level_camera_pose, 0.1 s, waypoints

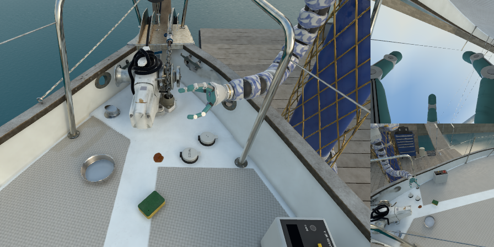R 10 536 683, -94 -6 -33, 34 -16 -93, 121, tips 0 -68 147, 59 34 147, -59 34 147. Camera 1497, 0 70 71, 100 0 0
R503634421406494467534484407121t500500500i500500500m500500500

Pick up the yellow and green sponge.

R491640403412516455542480411121
